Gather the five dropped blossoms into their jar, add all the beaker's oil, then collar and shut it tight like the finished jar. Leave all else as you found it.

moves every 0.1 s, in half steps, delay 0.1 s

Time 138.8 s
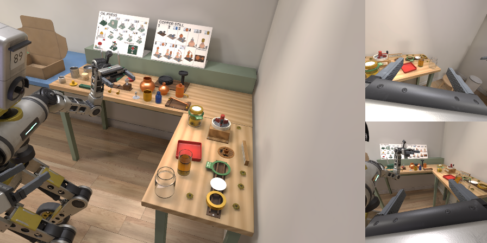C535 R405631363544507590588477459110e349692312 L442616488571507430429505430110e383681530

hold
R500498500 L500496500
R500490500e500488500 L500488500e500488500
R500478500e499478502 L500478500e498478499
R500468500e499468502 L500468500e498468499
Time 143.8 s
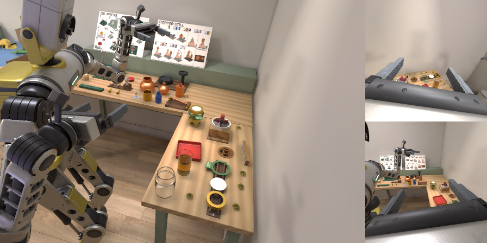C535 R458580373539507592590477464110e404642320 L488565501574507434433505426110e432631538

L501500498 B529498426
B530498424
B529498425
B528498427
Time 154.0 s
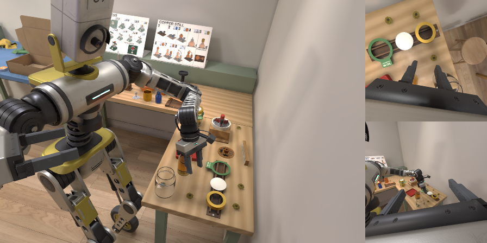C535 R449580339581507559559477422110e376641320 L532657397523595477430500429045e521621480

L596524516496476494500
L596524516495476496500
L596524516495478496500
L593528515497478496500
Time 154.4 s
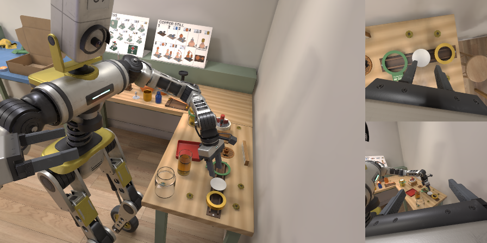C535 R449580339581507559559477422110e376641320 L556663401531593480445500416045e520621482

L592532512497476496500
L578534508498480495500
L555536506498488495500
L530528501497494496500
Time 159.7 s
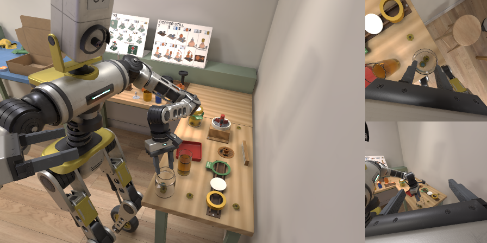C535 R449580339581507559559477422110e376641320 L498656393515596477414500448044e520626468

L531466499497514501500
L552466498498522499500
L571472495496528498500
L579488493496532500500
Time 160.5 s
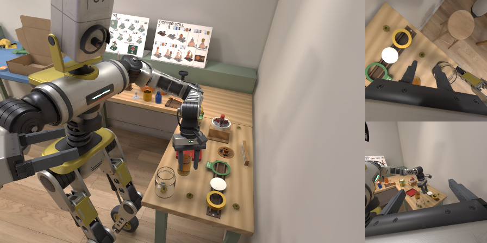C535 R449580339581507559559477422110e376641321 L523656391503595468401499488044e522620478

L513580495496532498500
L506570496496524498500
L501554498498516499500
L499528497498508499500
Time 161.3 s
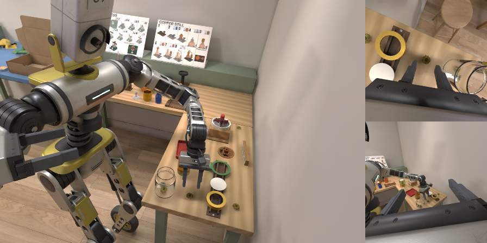C535 R449580339581507559559477422110e376641320 L524673390497594466400500507044e518625480

L499518493
L498538486500500500497
L499544484
L501538485
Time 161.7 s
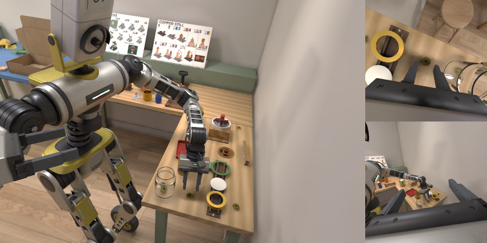C535 R449580339581507559559477422110e376641320 L524678388497594466400500508039e517628478

L500524491
hold
hold
L500498500500500500497
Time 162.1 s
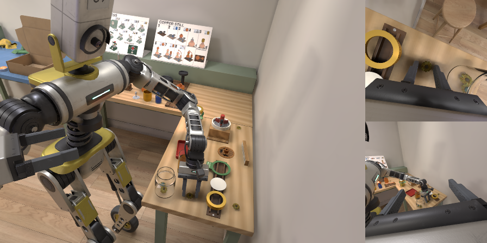C535 R449580339581507559559477422110e376641320 L524682386497594466400500507039e517629476

L500498500500500500496
hold
L500500500500500500497
hold
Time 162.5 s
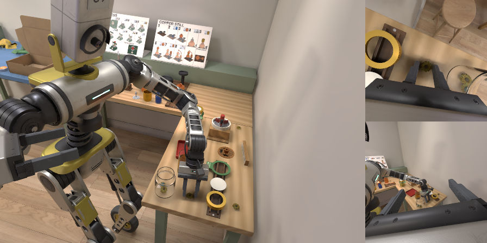C535 R449580339581507559559477422110e376641320 L524682386497594466400500508032e517629476

L500500500500500500497
hold
L500500500500500500497
hold
hold
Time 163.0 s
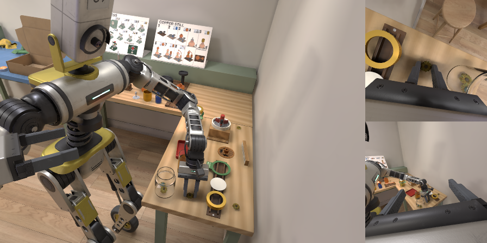C535 R449580339581507559559477422110e376641320 L524682386497594466400500507027e517629476

L500496500
L500474500500494500500
L500450500502486501500
L496432500504476500500
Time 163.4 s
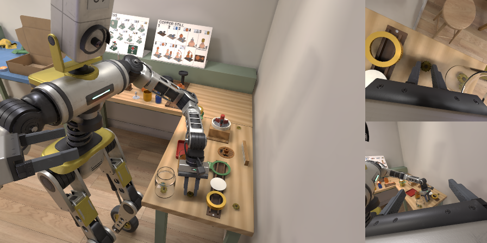C535 R449580339581507559559477422110e376641320 L524677386499594466400500502027e518628476

L490422502504470500500
L482420505504468502500
L471426506504468502500
L455438507504468502500
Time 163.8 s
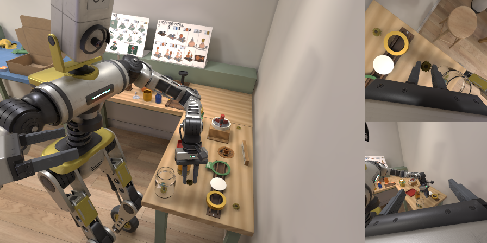C535 R449580339581507559559477422110e376641320 L520659387506595469402499479027e521623474

L440454510504466502500
L428474513504466500500
L423494513504468500500
L439514511504476502500
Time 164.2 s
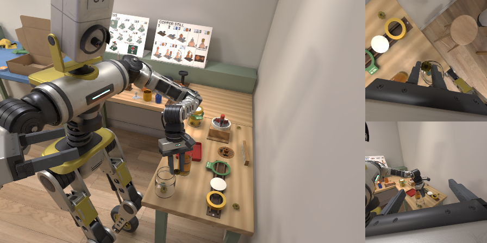C535 R449580339581507559559477422110e376641320 L505653390513596474411500455027e521625468

L461524508503484504500
L480518504501492503500
L494508499500498500500
hold
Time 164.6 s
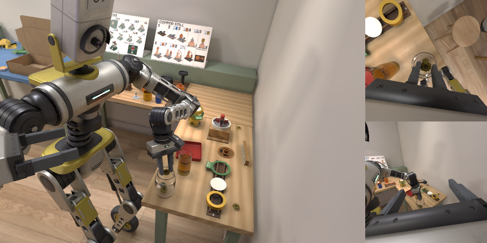C535 R449580339581507559559477422110e376641320 L500656391514596476414500448027e519628466

hold
L500500500500500500517
hold
hold
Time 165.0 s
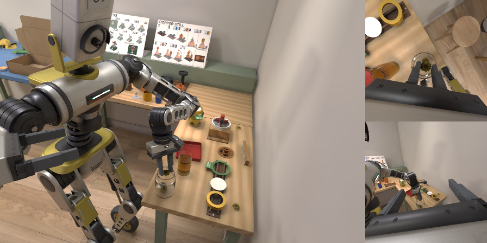C535 R449580339581507559559477422110e376641320 L500657390514596476414500448044e519628466

hold
L504498500
L524490496500496500500
L548484492498492499500
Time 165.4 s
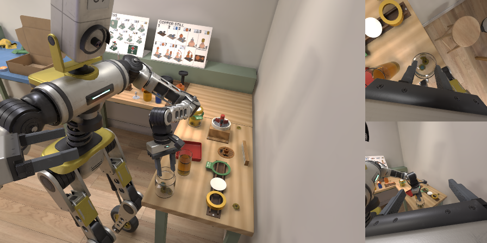C535 R449580339581507559559477422110e376641320 L502656390514596477415500447044e519627466

L574494488497488496500
L593508486495484496500
L601516483495480496500
L602520484495480496500
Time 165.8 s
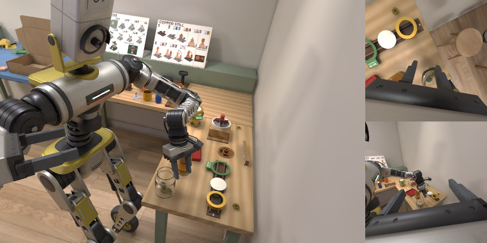C535 R449580339581507559559477422110e376641320 L521656387520595476422500438044e521624469

L601522483495480496500
L600524485494480493500
L598526484494482493500
L599528482494482495500
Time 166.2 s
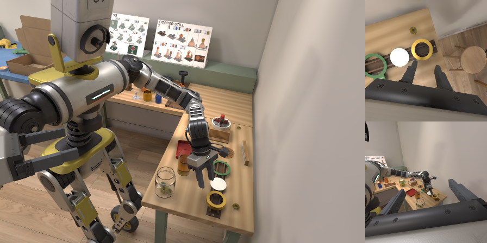C535 R449580339581507559559477422110e376641321 L545663383527593476433501426044e521624467

L597532481495480496500
L592538483496482494500
L569540486495486496500
L544536490497490496500
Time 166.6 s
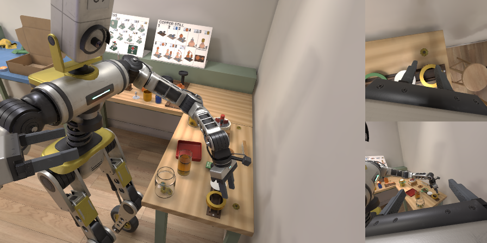C535 R449580339581507559559477422110e376641321 L562670380532592477442500419044e521624461

L520522494
hold
L500500500
L500500500
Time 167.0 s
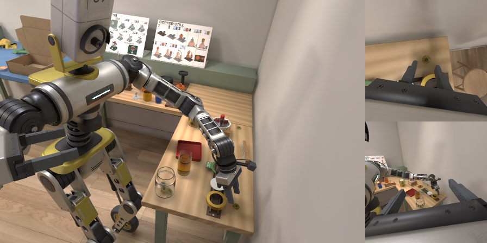C535 R449580339581507559559477422110e376641321 L565673380533592477444500417044e520625459

L503504499500500500497
L507520494500500500496
L511536490
L515542487500500500497
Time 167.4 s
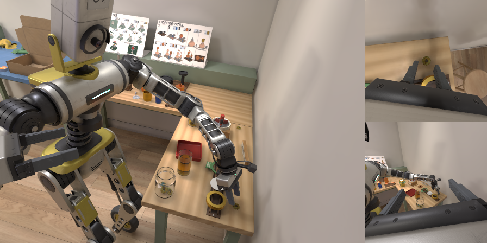C535 R449580339581507559559477422110e376641320 L566677379533592478444500417040e520626457

L514540489
L510524493
hold
L500498500498500499500
